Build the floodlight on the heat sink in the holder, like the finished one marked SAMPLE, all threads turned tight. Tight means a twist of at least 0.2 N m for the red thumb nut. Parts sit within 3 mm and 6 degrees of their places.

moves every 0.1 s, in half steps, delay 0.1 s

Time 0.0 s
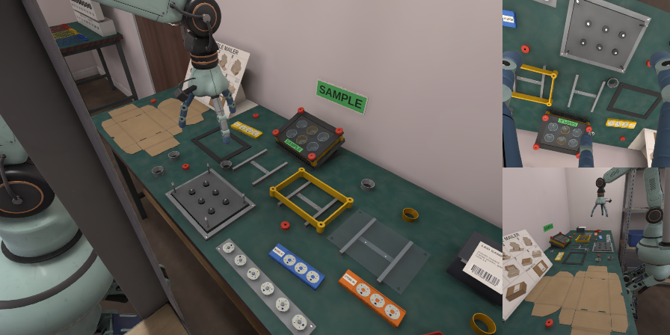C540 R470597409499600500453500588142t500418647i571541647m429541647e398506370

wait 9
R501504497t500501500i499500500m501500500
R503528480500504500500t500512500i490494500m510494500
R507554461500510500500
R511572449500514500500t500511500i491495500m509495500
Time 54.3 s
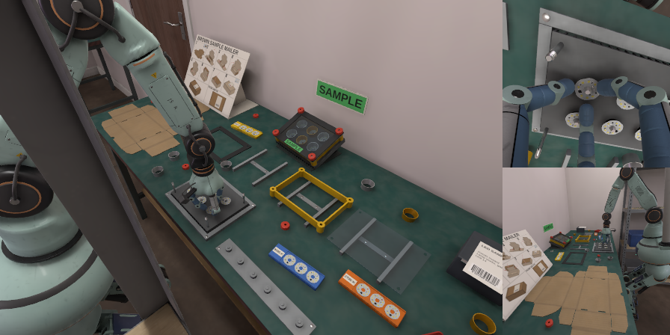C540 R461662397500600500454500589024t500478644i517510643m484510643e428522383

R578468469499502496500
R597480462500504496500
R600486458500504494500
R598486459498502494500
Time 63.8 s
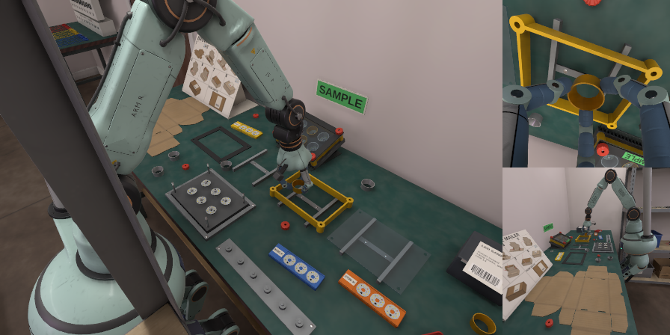C540 R524650405520598500454510588036t500474646i522513646m478512646e467519379

R392490519
R392490519501504502500
R393490521501504502500
R390488520499504503500
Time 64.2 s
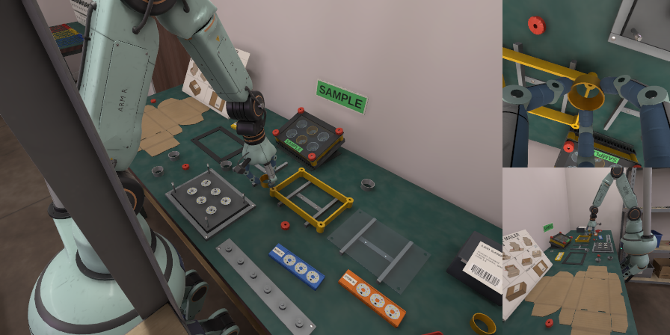C540 R501647409520598499457510590036t500474646i522513646m478512646e454513378

R390488520499506503500
R388490521501506502500
R391492522501504502500i490493496m511495496
R404502519500504504500
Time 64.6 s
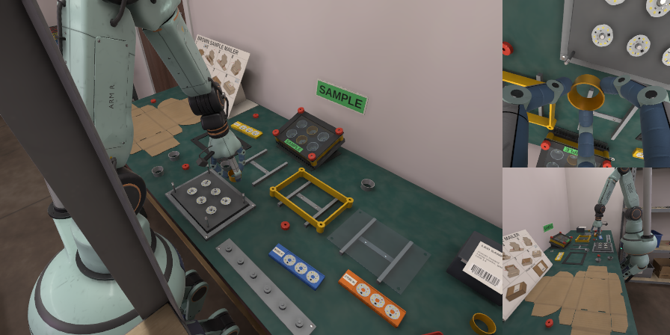C540 R477645413520598498460510591035t500474646i522513646m478512646e444509375

R436526511
R466536506
R487522505
R496506501
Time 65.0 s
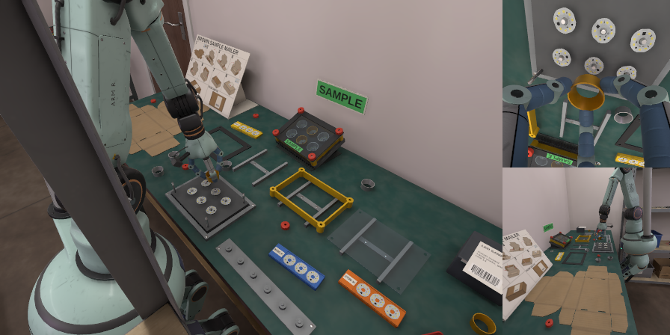C540 R462648416519598497462510592036t500474646i523513646m478513646e442509379

hold
hold
R504524500
R508548499
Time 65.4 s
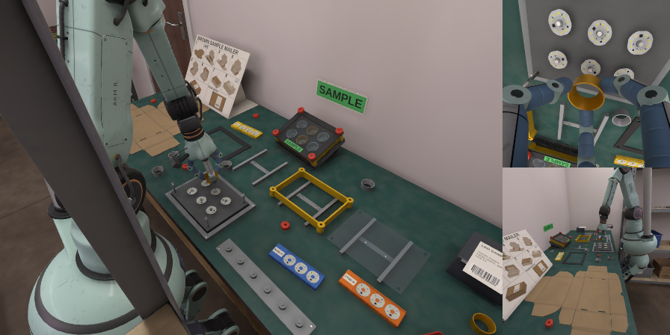C540 R461649416519598498462509592036t500474646i523513646m478513646e443511381

R506552498
R501542497
R499530498
R500520500
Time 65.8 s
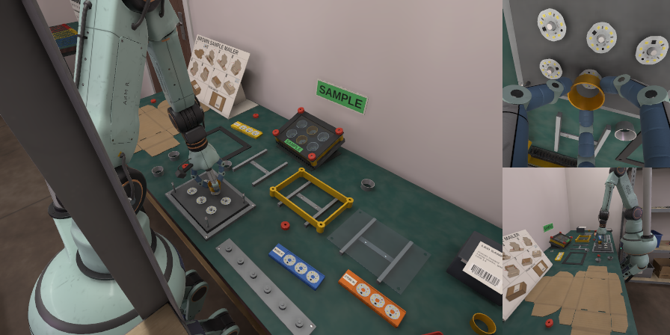C540 R462659415518598497462510592036t500474646i523513646m478513646e447515390

R500516500
R500514500
hold
Rt500506498i492496497m508496497
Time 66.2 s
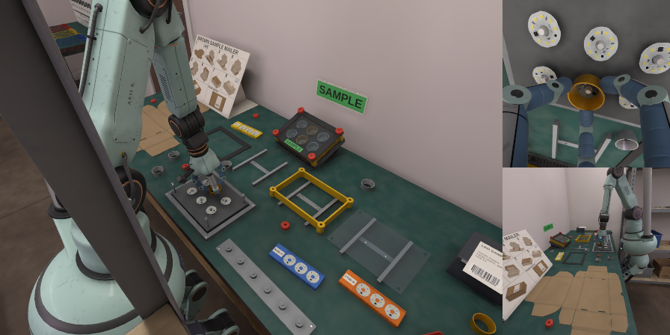C540 R462663415518598498462510592035t500474646i523513646m478513646e448518394

Rt500502499i497499499m503498499
Rt500499500i501501500m499501500
Rt500497500i503501500m497502500
Rt500496500i504502500m496502500
Rm497502500
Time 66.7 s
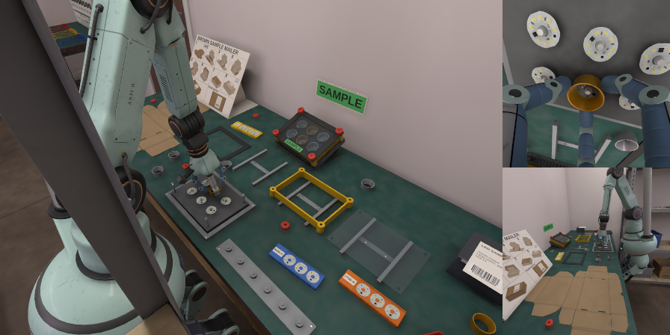C540 R462663415518598498462509592040t500472646i524514646m476514646e448518394

R500500500i503502500m497502500
Rt500499500
Rt500499500
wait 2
R500476500
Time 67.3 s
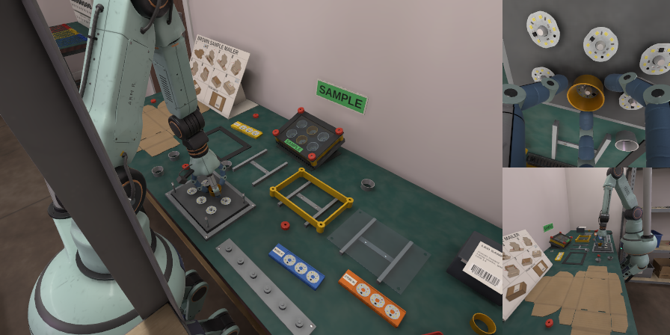C540 R462663415519598498462509592048t500468646i528516646m472516646e448518394

R504450499
R515428490
R527422481500504500500t500496500i503502500m497502500
R534442477504522499500
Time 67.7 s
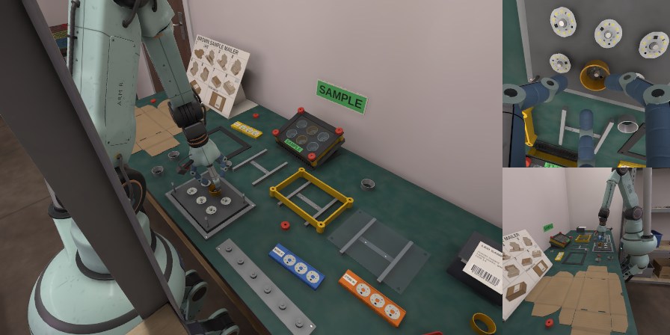C540 R465651414519598498462509592048t500468646i528516646m472516646e445512383

R538472475506544498500
R546492474506556498500
R551500470506562498500
R559504463507564497500
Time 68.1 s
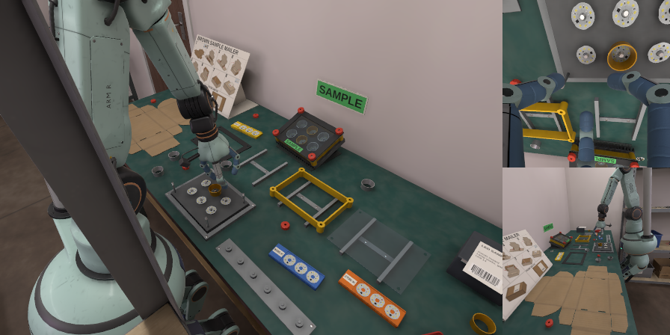C540 R474646408518598496495505600055t500464646i531518646m470518647e443508373

R566506458507564497500
R567504456508564499500
R569504455508564499500
R569504455508564499500
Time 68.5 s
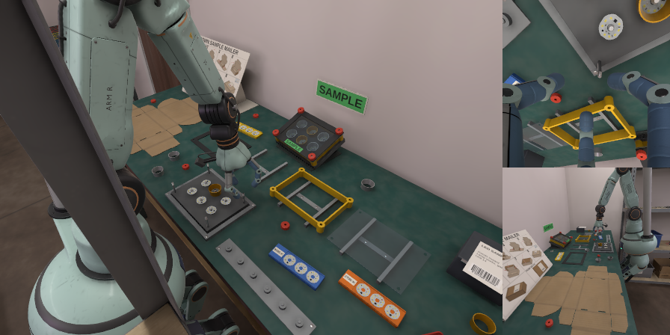C540 R487647399516598494543499590055t500464646i531518646m469518647e447509373

R569504455508562499500
R569504455508562499500
R567504456509564501500
R567506456509564501500
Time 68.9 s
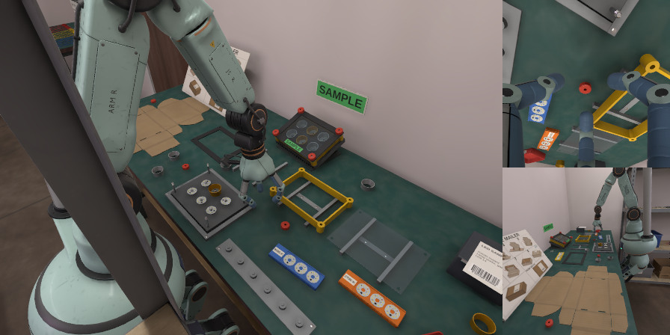C540 R504648388511599494584494555055t500464646i531518646m469518647e456512372

R569506455509562501500
R569504455509562501500
R569504455509564501500
R567506456511562500500
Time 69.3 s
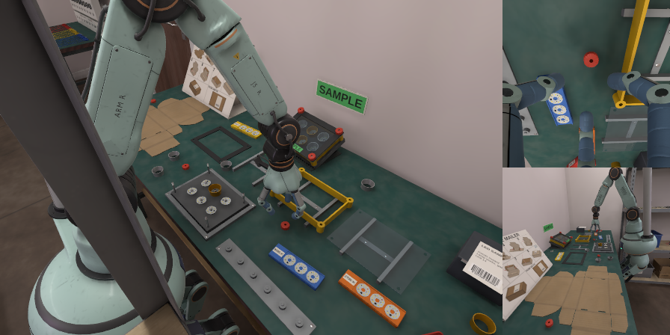C540 R517649380508600496599493514055t500464646i531518646m469518647e463514370

R564506455511562502500
R566504454511562502500
R567504456513562501500
R565506456513562500500
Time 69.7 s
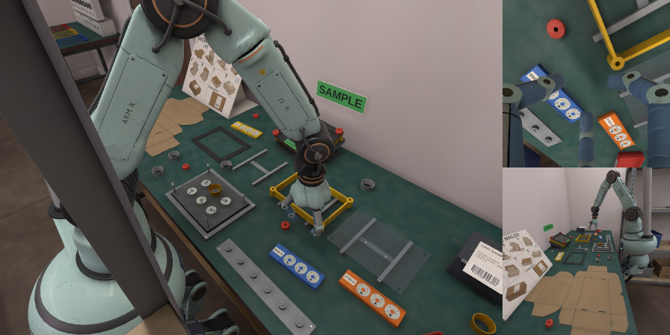C540 R531650370505600502594496466055t500464646i531518646m469518647e473519366

R564506455513562500500
R566506454513562501500
R566506454515562501500
R565506456515562499500
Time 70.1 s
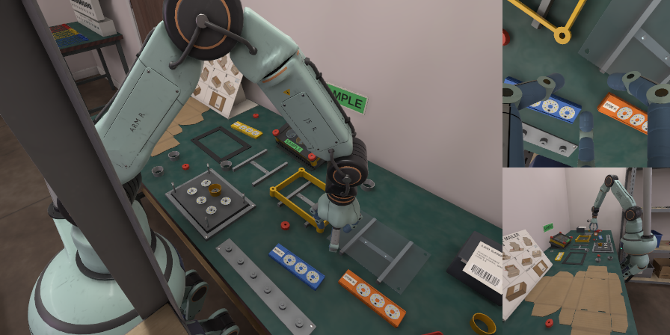C540 R546651361506599510568503427055t500464646i531518646m469518647e482524360

R565504456515562499500
R565504456515562499500
R564506455516562498500
R564506455516560496500
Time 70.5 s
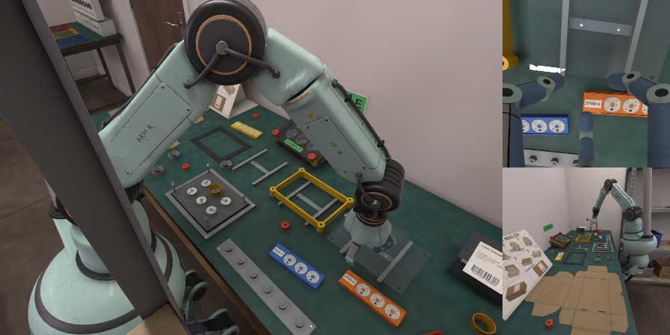C540 R560652351512598517526513404055t500464646i531518646m469518647e490531353

R565506456516562496500
R563506457516562496500
R565506456516562496500
R565504456516562496500
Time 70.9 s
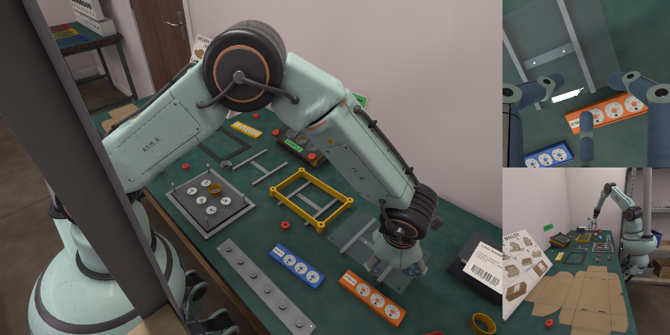C540 R575654342523595520480525405055t500464646i531518646m469518647e496537347

R565504456516562496500
R563506457513562495500
R564506459513562495500
R566504458515562494500
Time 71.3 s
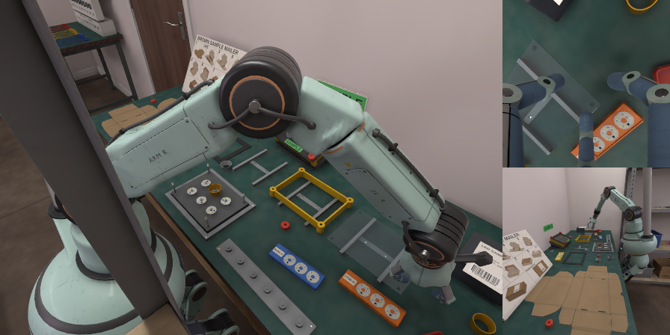C540 R590655332534593517440535428055t500464646i531518646m469518647e501544342

R566506458514562493500
R564506459512562493500
R564504459512562493500
R564504461512564493500
